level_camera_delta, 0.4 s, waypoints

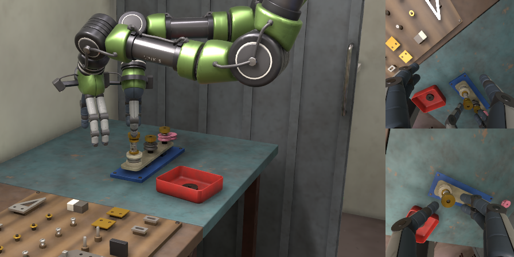R -138 429 1380, -2 99 17, -12 -17 98, 40, tips 0 -29 145, 12 28 146, -12 28 147. L -222 407 1266, 0 100 0, -41 0 91, 115, tips 0 67 146, 12 -66 147, -12 -65 147. Base. Camera 560, 1 30 95, 100 -2 0

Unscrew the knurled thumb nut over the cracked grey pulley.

R516485540500571500502t500499501i500501501m500500500 L500500500500500500468t500483499i500517499m500517499 B500500500
